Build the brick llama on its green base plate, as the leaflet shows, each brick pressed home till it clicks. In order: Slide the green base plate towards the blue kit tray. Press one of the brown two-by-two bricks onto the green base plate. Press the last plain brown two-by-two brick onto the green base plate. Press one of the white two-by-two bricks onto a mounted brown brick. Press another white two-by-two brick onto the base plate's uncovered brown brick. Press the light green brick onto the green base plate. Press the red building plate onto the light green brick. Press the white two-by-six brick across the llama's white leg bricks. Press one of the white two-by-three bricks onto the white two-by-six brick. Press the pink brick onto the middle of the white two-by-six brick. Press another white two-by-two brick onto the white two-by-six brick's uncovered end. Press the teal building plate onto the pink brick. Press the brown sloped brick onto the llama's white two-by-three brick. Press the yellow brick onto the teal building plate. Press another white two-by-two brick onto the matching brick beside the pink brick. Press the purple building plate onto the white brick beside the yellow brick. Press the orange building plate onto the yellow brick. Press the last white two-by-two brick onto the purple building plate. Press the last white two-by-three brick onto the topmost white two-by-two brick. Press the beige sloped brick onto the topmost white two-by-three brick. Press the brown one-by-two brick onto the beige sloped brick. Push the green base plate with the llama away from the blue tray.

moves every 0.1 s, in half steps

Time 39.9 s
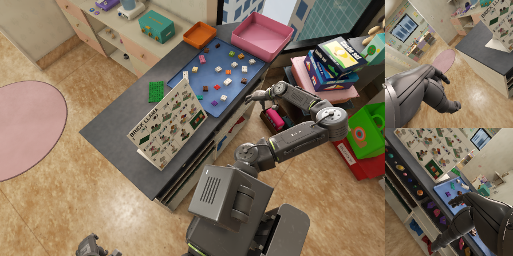C564 R570755408500600500409500541081t513489603i520589604m505590605r492534556l482533550e612677335 L413708241500600500572500430030t513490604i512431605m505463563r492466555l483468550e444694158

B478429558
B478428558
B478428558
B479429558
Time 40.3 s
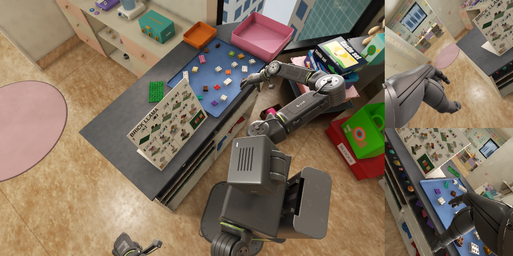C564 R566755435500600500403500525081t513489603i520589604m505590605r492534556l482533550e620677370 L441707244500600500583500444030t513490604i512431605m505463563r492466555l483468550e485694167

B479430558
B479431557
B480433555
B480435552
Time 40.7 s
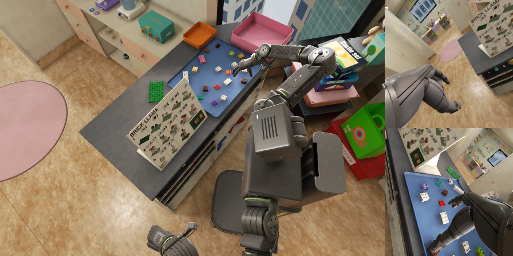C564 R558755460500600500400500508081t513489603i520589604m505590605r492534556l482533550e621677406 L466707251500600500591500458030t513490604i512431605m505463563r492466555l483468550e523694183

B481439549
B482443547
B483447544
B484451540
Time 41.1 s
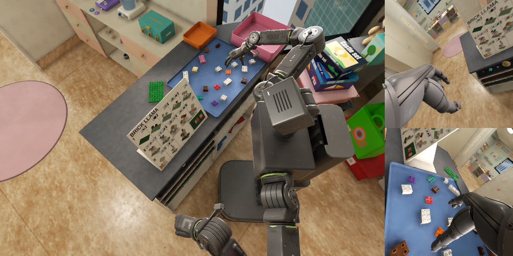C564 R548755480500600500400500495081t513489603i520589604m505590605r492534556l482533550e619677435 L486707259500600500596500471030t513490604i512431605m505463563r492466555l483468550e552694200

B486456536
B488461532
B489467527
B491473522
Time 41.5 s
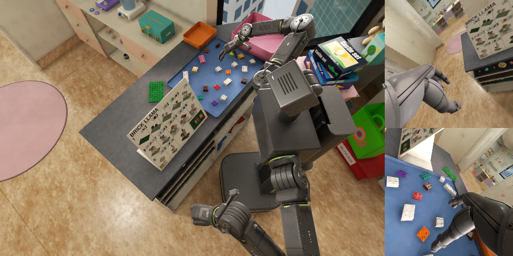C564 R540755492500600500401500486081t513489603i520589604m505590605r492534556l482533550e614677455 L498707267500600500598500480030t513490604i512431605m505463563r492466555l483468550e571694215

B493479517
B495485512
B497492507
hold
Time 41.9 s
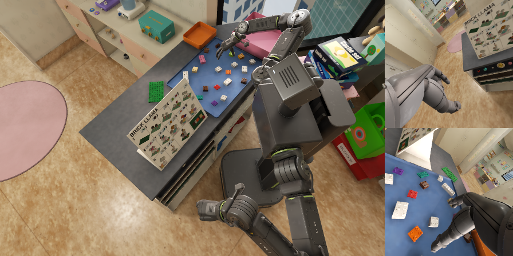C564 R537755496500600500402500483081t513489603i520589604m505590605r492534556l482533550e612677463 L502707270500600500599500483030t513490604i512431605m505463563r492466555l483468550e578694221

hold
hold
hold
hold
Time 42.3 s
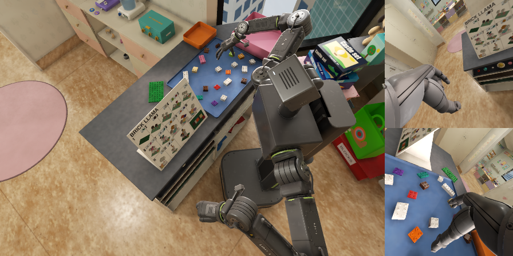C564 R537755495500600500402500483081t513489603i520589604m505590605r492534556l482533550e612677463 L502708269500600500599500483030t513490604i512431605m505463563r492466555l483468550e578694221

hold
hold
hold
R489504485500502500500t500503501i500495501m500497500
R474512470500504500500t500508501i500489501m500492500
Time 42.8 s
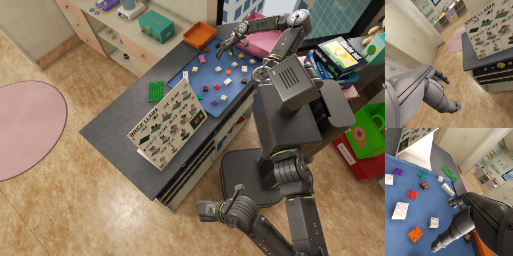C564 R537755495500600500401500483081t513490603i520588605m505589605r492534556l482533550e612677463 L502708269500600500599500483030t513490604i512431605m505463563r492466555l483468550e578694221

R447526442500508500500t500512501i500486501m500488500
R423536415500514500500t500512500i500489500m500488500
R405544395500518500500t500509500i500496500m500494500
R397546385500522500500i500498500m500495500
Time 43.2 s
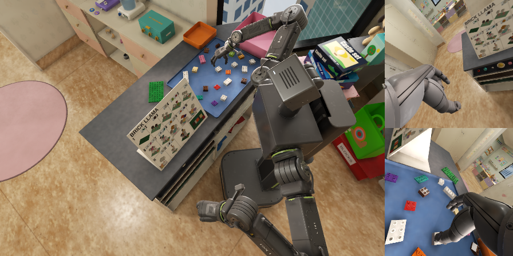C564 R525760483501600501401501490059t513503604i520574605m505576605r492534556l482533550e602671466 L502707269500600500599500483030t513490604i512431605m505463563r492466555l483468550e578694221

R396548383499522503500t500505500i500497500
R403548385499520503500t500510500i500494500m500495500r500500498l500500499e287446516
R424542404496514502500t500502500i501500500m500499500r500501500l501500500e324476505
R450532432498510501500t500498500i500502500m500499500r500500501e375494497
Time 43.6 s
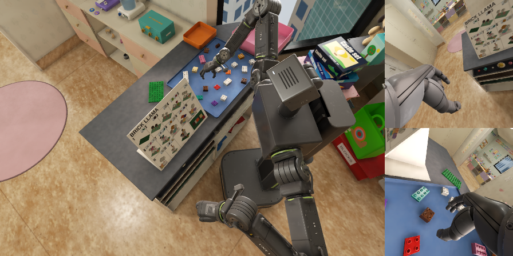C564 R509768465501600500400501501048t513511605i520570606m505572605r492534555l482533549e569660470 L501708269500600500599500483030t513490604i512431605m505463563r492466555l483468550e578694221

R474518463i500503500r500500501l500500501
hold
hold
R501500497
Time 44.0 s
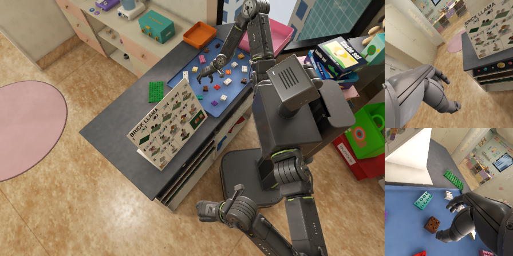C564 R505770460500600500400500503054t513507605i520573606m505572605r492534556l482533550e560660469 L502708269500600500599500483030t513490604i512431605m505463563r492466555l483468550e578694221

hold
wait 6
R503498501
hold
hold
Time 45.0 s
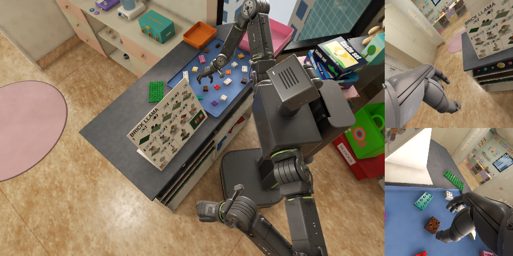C564 R505770460500600500400500503054t513506605i520573606m505572605r492534556l482533550e560660469 L501708269500600500599500483030t513490604i512431605m505463563r492466555l483468550e578694221

hold
R502526499t500505500i500496500m500495500e477518508
R501552497
R501570497t500505500i500496500m500495500
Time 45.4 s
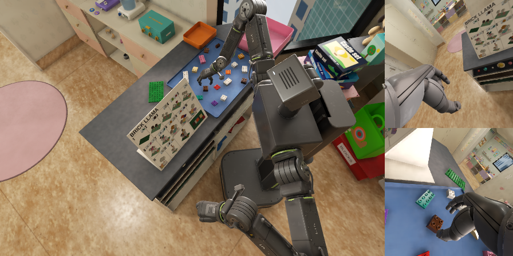C564 R505775459500600500400500503046t513510605i520569606m505568605r492534556l482533550e557663470 L502708269500600500599500483030t513490604i512431605m505463563r492466555l483468550e578694221

R502570499t500504500i500495500m500495500
R502554499t500504500i500495500m500495500
R503534501503498501500t500504500i500495500m500495500
Rt500504500i500495500m500495500
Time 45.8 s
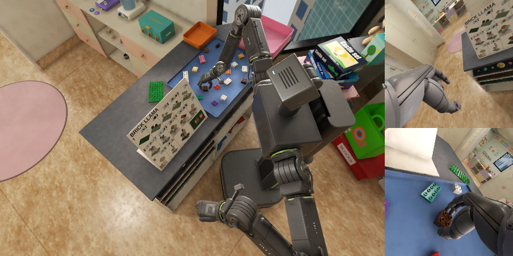C564 R505784460500600500400500503036t513514605i520564606m505563605r492534556l482533550e554672474 L501708269500600500599500483030t513490604i512431605m505463563r492466555l483468550e578694221

R502504499t500504500i500495500m500495500
R502500499500500500500t500504500i500494500m500495500
Rt500504500i500494500m500495500
Rt500499500i500494500m500499500
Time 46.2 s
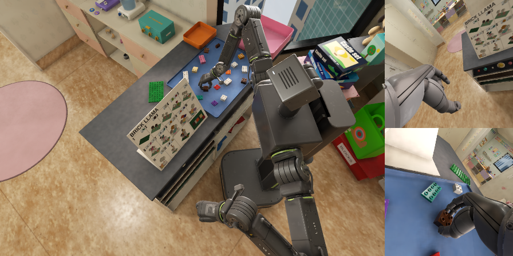C564 R505785460500600500400500503029t513517605i520558606m505558606r492534556l482533550e554673474 L501708269500600500599500483030t513490604i512431605m505463563r492466555l483468550e578694221

Rt500504499i500498499m500498499
Rt501513497i499495498m500495498r500500498l500500498
Rt502522494i499493497m500491496l501500498
Rt502522494i499491498m500490497r500500497
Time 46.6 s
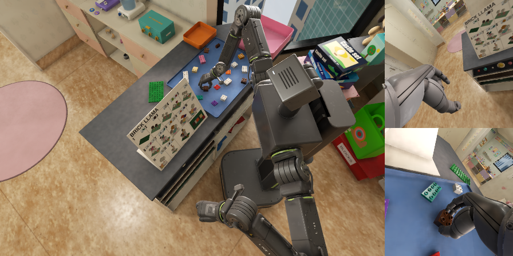C564 R505785460500600500400500503027t513518604i520558605m505558605r492534554l482533549e554673474 L501708269500600500599500483030t513490604i512431605m505463563r492466555l483468550e578694221

Ri499490497m499490496l501500498
Rr500500498
Ri499489497r500500498l500500498
R502484499r500500498l500500498
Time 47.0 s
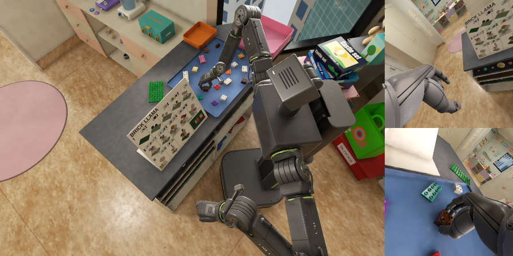C564 R505785460500600500400500503026t513518604i520557605m505557605r492534552l482533547e554673474 L501708269500600500599500483030t513490604i512431605m505463563r492466555l483468550e578694221

R502460499
R502436499r500500498l500500498
R502422499
R502432499
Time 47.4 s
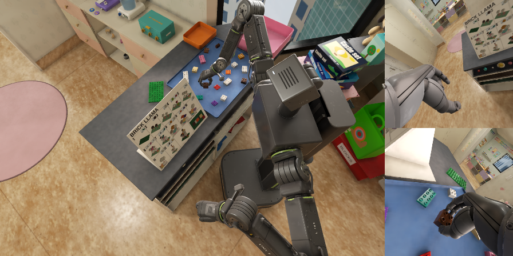C564 R505774460500600500400500503026t513518604i520557605m505557605r492533550l482533545e556664471 L501708269500600500599500483030t513490604i512431605m505463563r492466555l483468550e578694221

R502458499t501521494i498490498r500501498l500501499
hold
hold
hold
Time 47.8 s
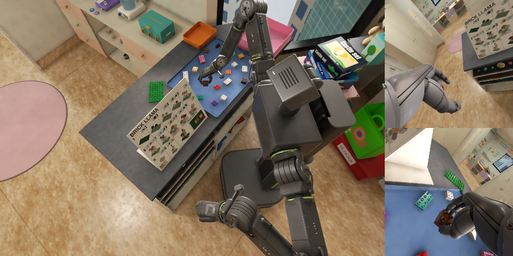C564 R505771460500600500400500503026t513518604i519558605m504557605r492534548l482534544e557659469 L501708269500600500599500483030t513490604i512431605m505463563r492466555l483468550e578694221

hold
R488492507r499501499l500501499
R471482514500498500500
R440466528500494500500e485488489
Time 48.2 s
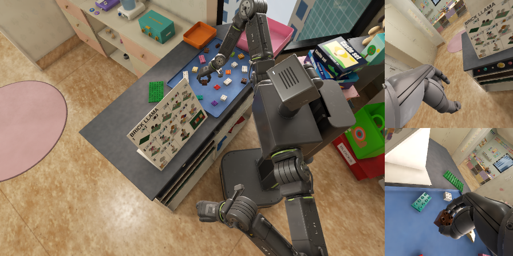C564 R502769461500600500400500502026t513518604i519558605m504557605r491535547l482535543e557659468 L501708269500600500599500483030t513490604i512431605m505463563r492466555l483468550e578694221

R412454539500492500500e483492492
R394446547501490502500
R392444548501490502500
R411452542501492502500
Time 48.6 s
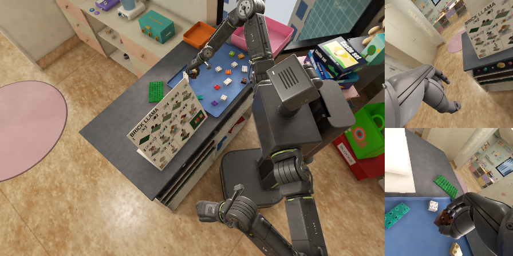C564 R485761469501600500400501496026t513518604i519558605m504557605r491535547l482535543e555659468 L501708269500600500599500483030t513490604i512431605m505463563r492466555l483468550e578694221

R437464531501494502500
R466478517
hold
hold
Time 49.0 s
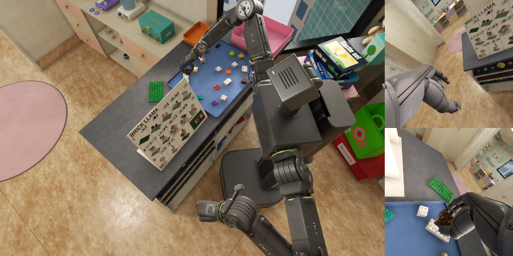C564 R479757472500600501400500494026t513518604i519558605m504557605r491535547l482535543e554661469 L501708269500600500599500483030t513490604i512431605m505463563r492466555l483468550e578694221

hold
hold
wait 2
Re510512509
hold
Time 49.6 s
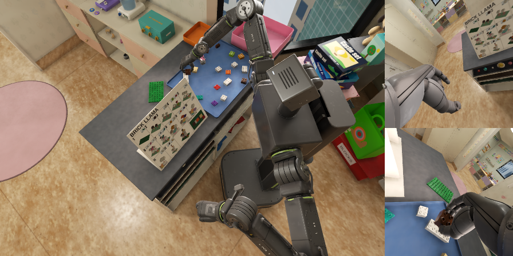C564 R478757472500600501400500494026t513518604i519558605m504557605r491535547l482535543e554662469 L501708269500600500599500483030t513490604i512431605m505463563r492466555l483468550e578694221

Re525526518
Re528532521
Re537544526
R503498501500500500500e540552527
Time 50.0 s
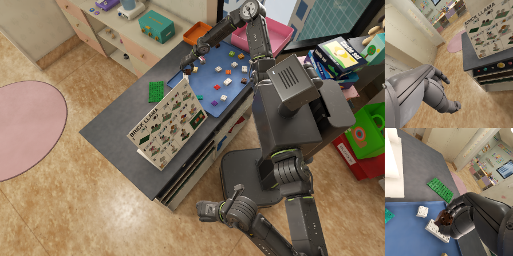C564 R479757472500600501400500495026t513518604i519558605m504557605r491535547l482535543e559667473 L501708269500600500599500483030t513490604i512431605m505463563r492466555l483468550e578694221

Re544560527
Re543566525
Re537566521
Re531564517
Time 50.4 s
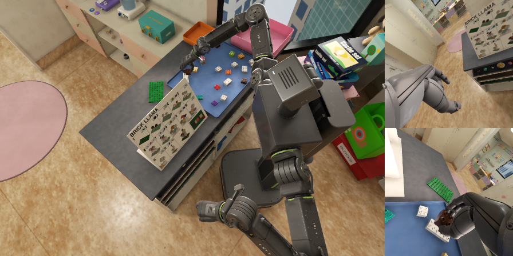C564 R479757472500600500400500495026t513518604i519558605m504557605r491535547l482535543e567677477 L501708269500600500599500483030t513490604i512431605m505463563r492466555l483468550e578694221

Re528562514
Re524560511
Re521554508
Rt501521494m501491497r500501500e518548506
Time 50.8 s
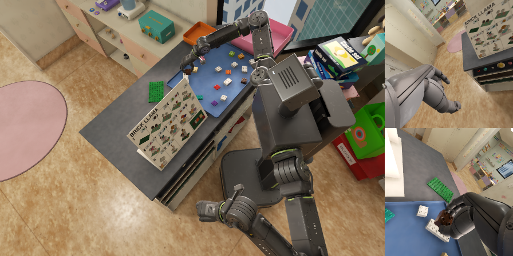C564 R479757472500600500400500495026t513518604i519558605m504557605r491535547l482535543e571687479 L501708269500600500599500483030t513490604i512431605m505463563r492466555l483468550e578694221

Re515548505
Re512546503
Re510546504
hold
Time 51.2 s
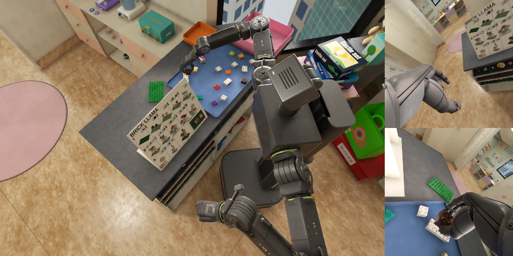C564 R479757472500600501400500495026t512519604i519557605m506558605r491536547l482535543e574695480 L501708269500600500599500483030t513490604i512431605m505463563r492466555l483468550e578694221

R499498498
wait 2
R502498499
hold
R503500501
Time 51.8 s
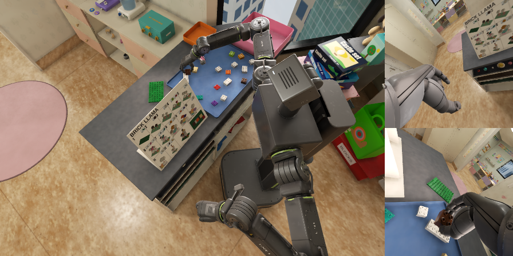C564 R478758472500600501400500495026t512519604i519557605m506558605r491536547l482535543e574697480 L501708269500600500599500483030t513490604i512431605m505463563r492466555l483468550e578694221

R493510509
R479524518
R443544515
R408560504
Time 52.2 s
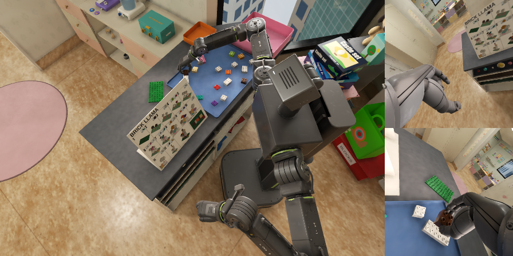C564 R473762474500600500400500494026t512519604i519557605m506558605r491536547l482535543e569697480 L502707269500600500599500483030t513490604i512431605m505463563r492466555l483468550e578694221

R379564475
R362560446
R355548425501500502500t503521495i499489497m499490497
R353540415e350532444
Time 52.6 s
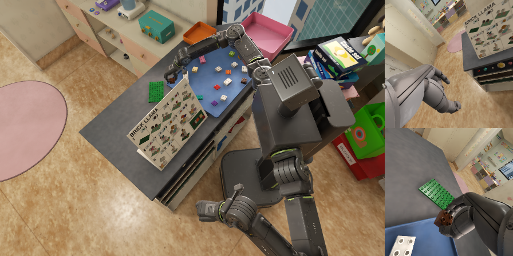C564 R450773466501600500400501494026t512519604i520557605m506558605r491536547l482535543e546703476 L501708269500600500599500483030t513490604i512431605m505463563r492466555l483468550e578694221

R357532413e353530430
R363526417
R394528434
R431532455
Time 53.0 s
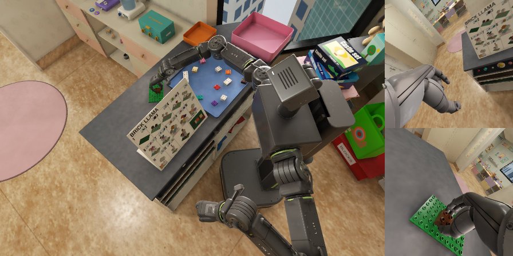C564 R428778453501600500400501494026t513518605i520557605m505557605r491536547l482535543e523708464 L501708269500600500599500483030t513490604i512431605m505463563r492466555l483468550e578694221

R467532479
R488526492
R497518499
R500512500
